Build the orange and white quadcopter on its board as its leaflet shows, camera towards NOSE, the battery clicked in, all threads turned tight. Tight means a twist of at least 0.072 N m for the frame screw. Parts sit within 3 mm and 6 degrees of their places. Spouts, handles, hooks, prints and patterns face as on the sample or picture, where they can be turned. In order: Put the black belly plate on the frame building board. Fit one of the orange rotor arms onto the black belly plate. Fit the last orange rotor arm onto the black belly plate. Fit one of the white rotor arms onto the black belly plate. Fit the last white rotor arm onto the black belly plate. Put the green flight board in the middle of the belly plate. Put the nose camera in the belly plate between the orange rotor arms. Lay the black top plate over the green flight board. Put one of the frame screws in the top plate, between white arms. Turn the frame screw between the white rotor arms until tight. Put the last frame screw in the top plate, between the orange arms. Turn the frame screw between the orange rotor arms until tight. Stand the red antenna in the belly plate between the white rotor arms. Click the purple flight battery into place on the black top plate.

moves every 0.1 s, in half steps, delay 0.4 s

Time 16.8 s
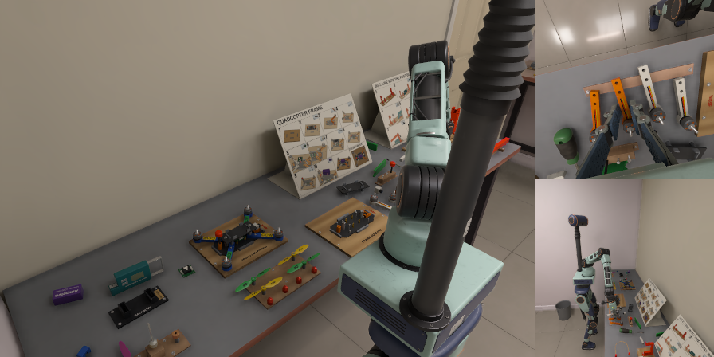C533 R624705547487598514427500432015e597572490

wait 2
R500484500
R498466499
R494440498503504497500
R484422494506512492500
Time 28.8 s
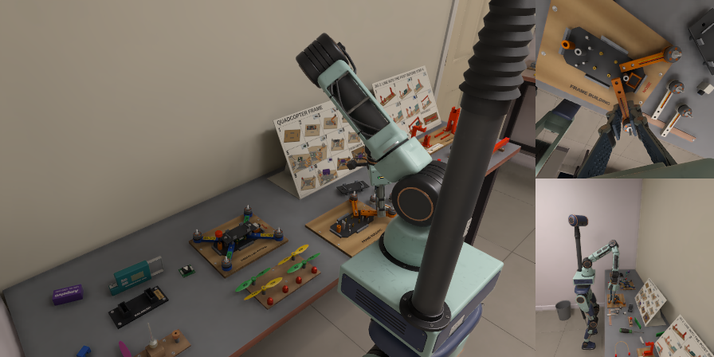C533 R588696509516599499509500600015e529565469

R502508501
R502510501
R500514500
R498512499
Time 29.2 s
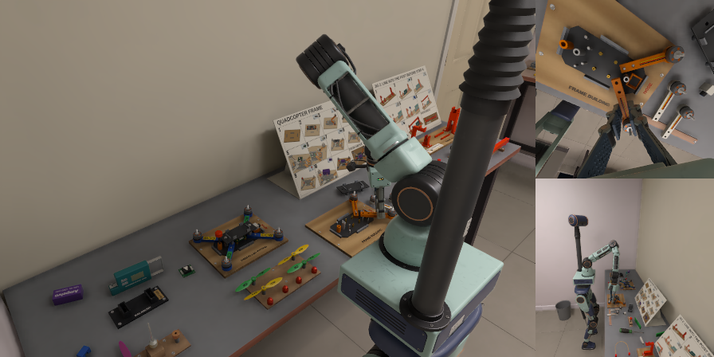C533 R587698509516599499509500600015e530566470

R498508499
R500510500
R500510500
R500508500
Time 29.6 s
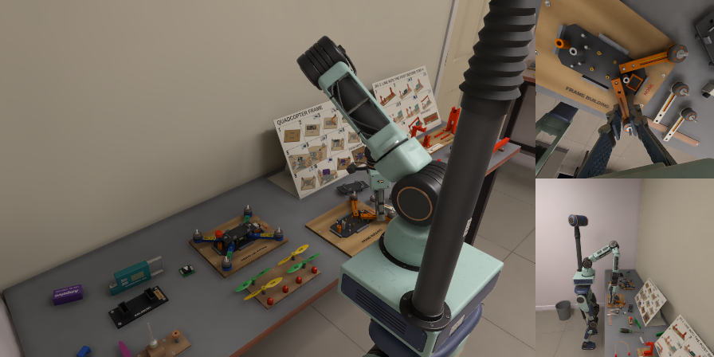C533 R588700509516599499509500600015e530567472

R500508500
hold
R500502500
hold
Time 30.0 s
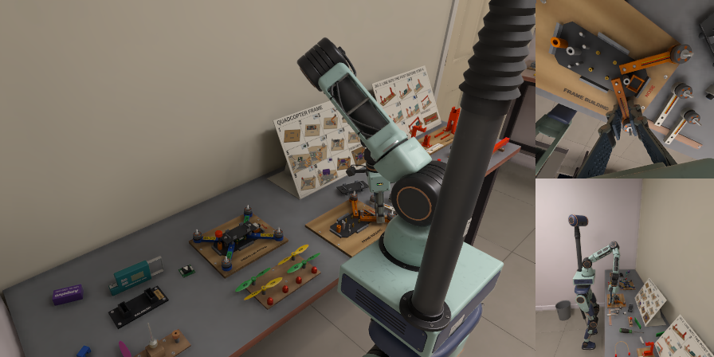C533 R588702509516599499509500600015e530568473

hold
R500502500500500500510
hold
hold
hold
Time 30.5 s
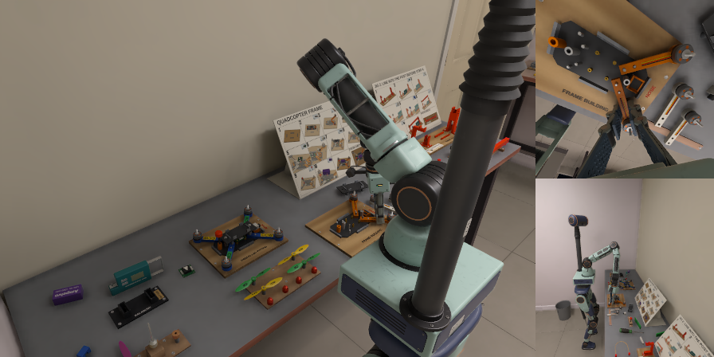C533 R588703509516599499509500600015e530569473

R500492500
R500478500
R502456501502500501509e494478476
R505434504505504504500
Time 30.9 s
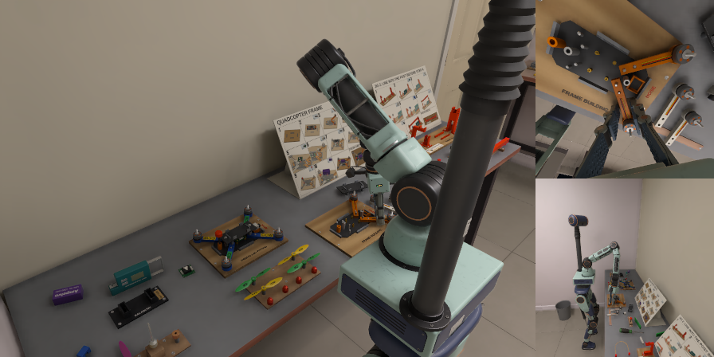C533 R588703509517599499509500600025e530569473

R515422516508514509500
R537416534515530516500
R558434552519540521500
R572462566517546520500
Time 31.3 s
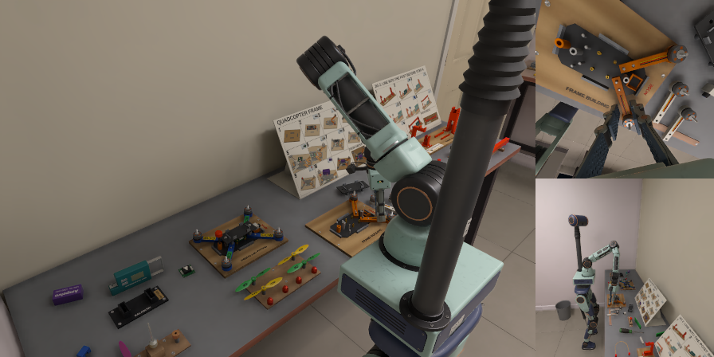C533 R588696509516599500509499600030e530563468

R581492574513548522500e572526566
R580516573506546524500
R569536561502540525500
R549556544500530521500
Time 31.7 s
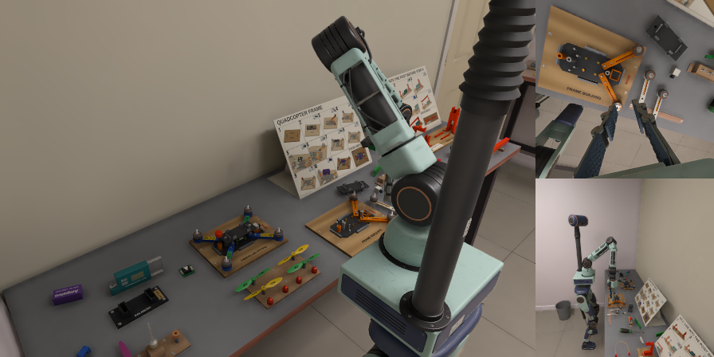C533 R597680518504600509533490594034e544556471

R528560526500518513500
R509548511500506506500
R500528503
R499512502500500500500
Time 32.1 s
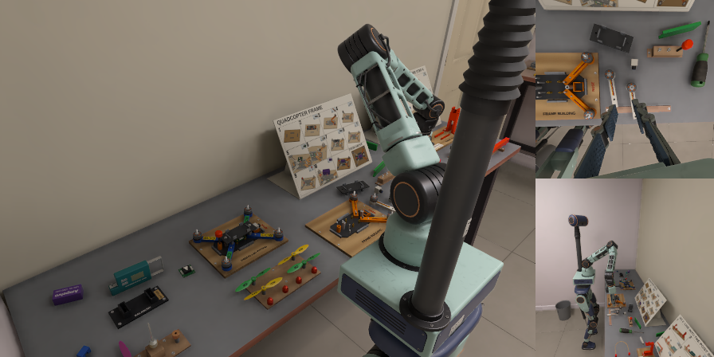C533 R613685533489599512563497578034e561568488

hold
hold
hold
hold
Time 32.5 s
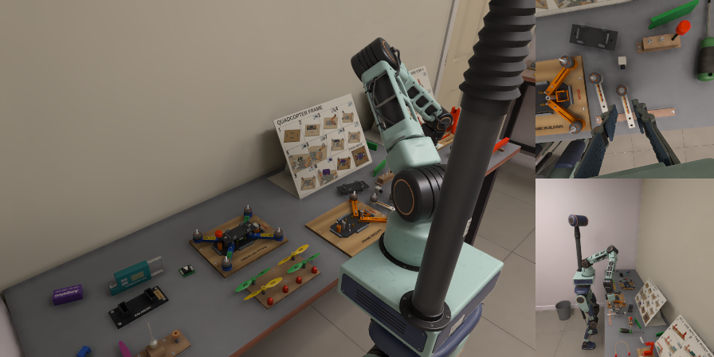C533 R615694536485598512567501574034e565573491

R500516500
R501534498
R501544498e503530515
R502542501
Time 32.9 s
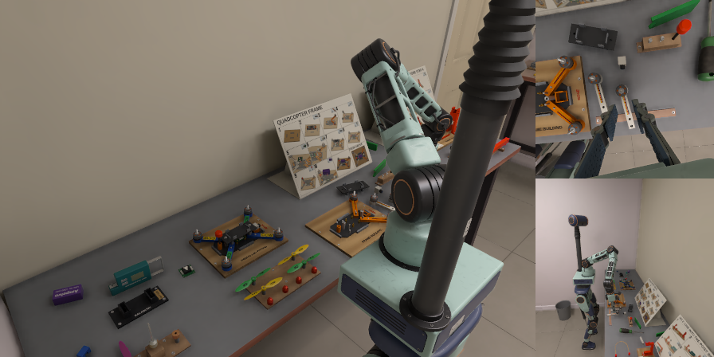C533 R615694536485598512567501574034e565573491

R500534500
R500522500
R500510500
hold
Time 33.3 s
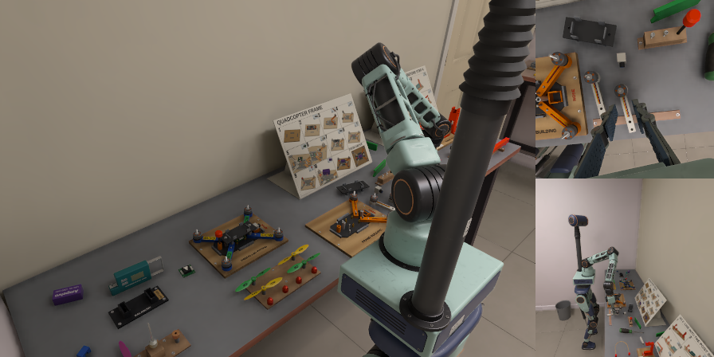C533 R615701535485598512567501574034e566578494

hold
R500500500501500498475
hold
hold
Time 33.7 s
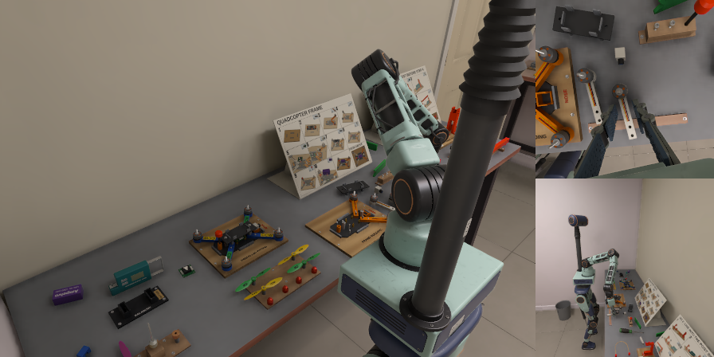C533 R615705536485598512567501574034e566580495

hold
hold
hold
hold
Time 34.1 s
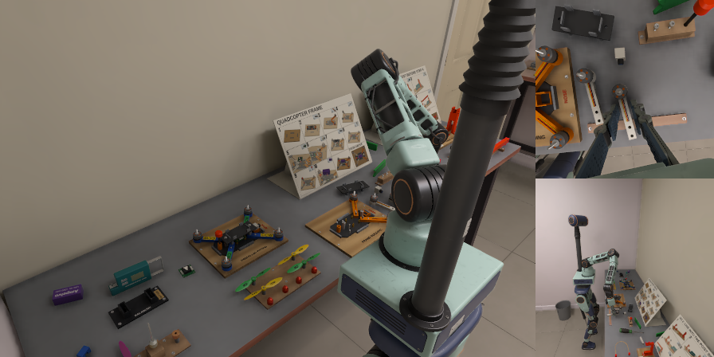C533 R615705536486598512567500574015e566580495

R500498500500500500504
hold
R500500500
hold
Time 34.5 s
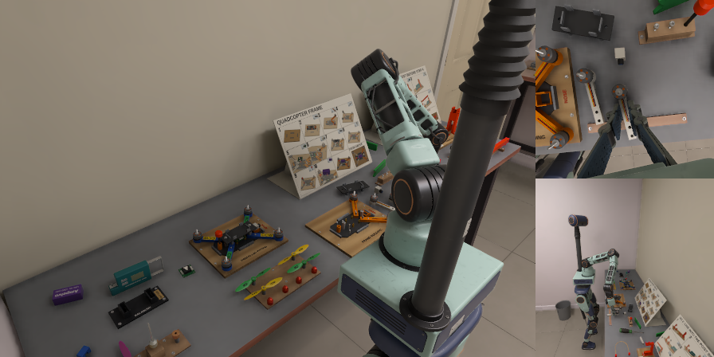C533 R615705536486598512567500574015e566580495

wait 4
R500486500
R500468500
R494444498503500497500
R485426493506496492500
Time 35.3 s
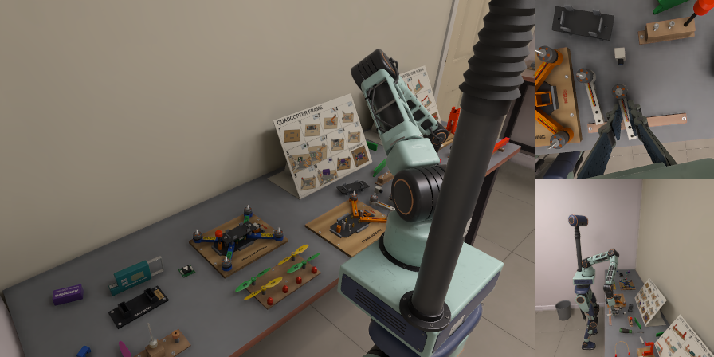C533 R615705536486598512567500574015e566580495

R462414486512490486500e437424441
R438416477515486479500e418414417
R417438469517480477500e418416402
R403462463514476480500
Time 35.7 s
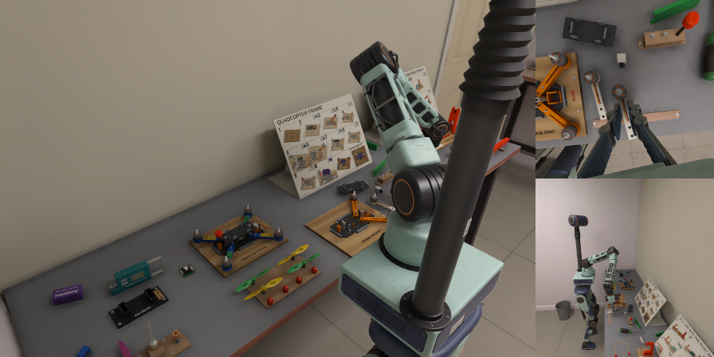C533 R614694535489598515566496575015e562571490

R397480460505474488500
R393492459497470495500
R393500459492470501500
R392502458489470504500e463488451
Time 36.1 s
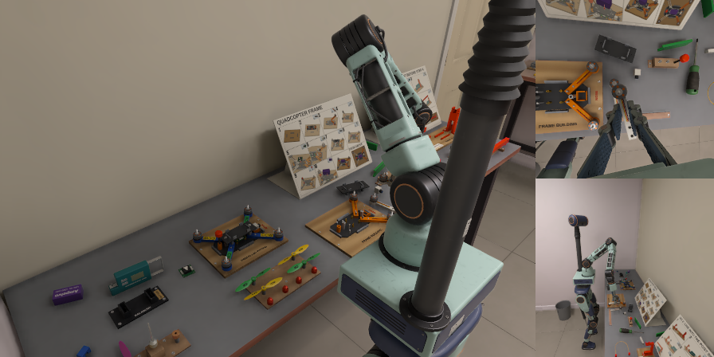C533 R597680528501596527553476582015e546553469

R392504458484470507500
R390510457481470510500
R393522459480472514500
R402536461481476516500
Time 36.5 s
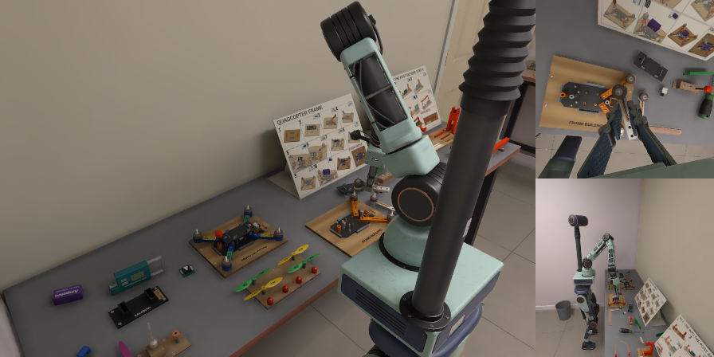C533 R574679518497597523533479592015e538547455

R424552469484484513500
R450562481489490509500e478540539
R475554492
R491540498
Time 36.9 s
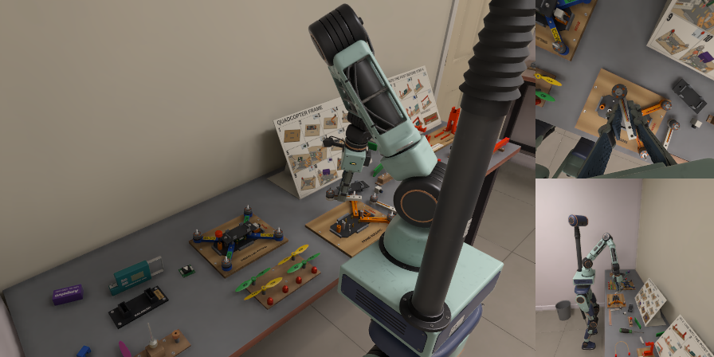C533 R550684508486599507513495599015e533549452

R500520500
hold
hold
hold
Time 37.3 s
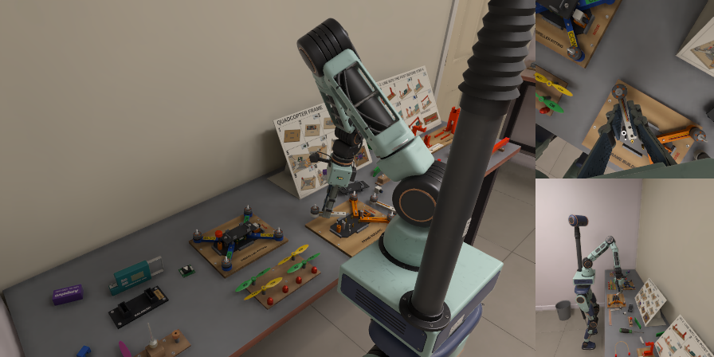C533 R543695505482598501509501600015e529556459

R500500500
R500504500
R500508500
hold
R502506501
R500508500
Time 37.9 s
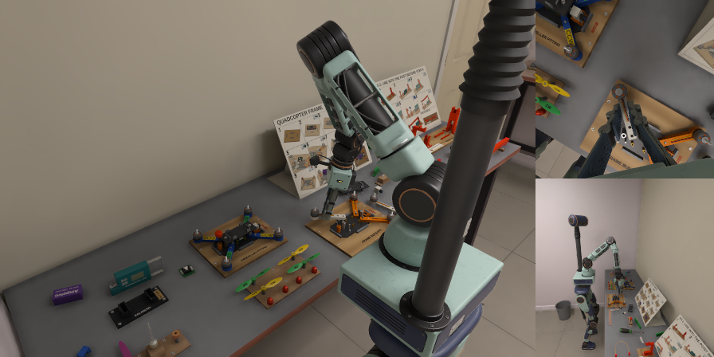C533 R543696505482598501509500600015e529557460

R500510500
R500510500
R500510500
R500508500
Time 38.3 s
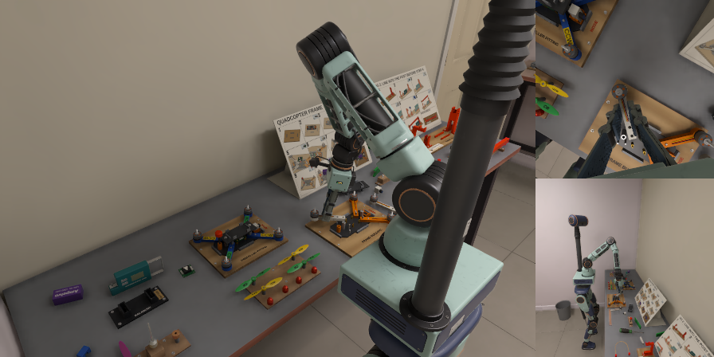C533 R543698505482598501509500600015e528558461

R500508500
R500510500
R500510500
R500510500
